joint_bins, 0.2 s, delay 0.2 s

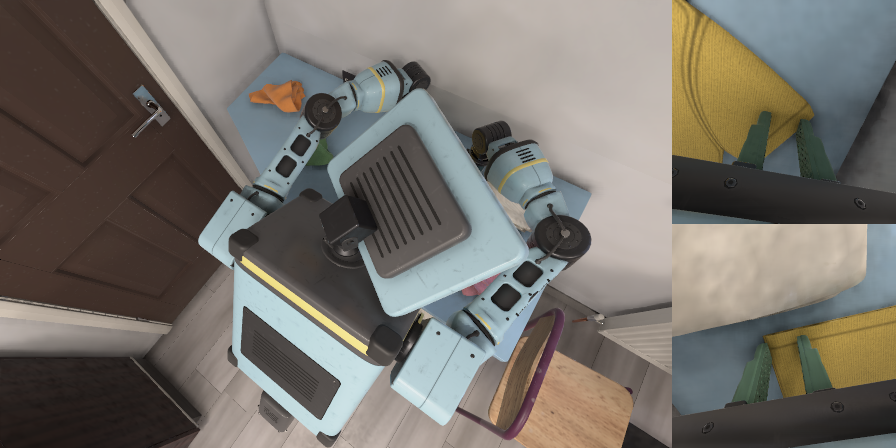R joints 128 20 -101 73 97 -83 -36, 611 -111 837, 0 0 -100, -100 2 0, 28. L joints 132 9 -121 43 118 -78 -62, 689 154 839, 1 0 -100, 100 -1 1, 28. Torso joints 323. Base. Camera 3 -143 1746, 26 30 -92, 57 -81 -10

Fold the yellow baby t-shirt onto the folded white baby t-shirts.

127 128 128 127 127 129 128 66 127 128 128 127 128 128 127 64 128 128 128 128
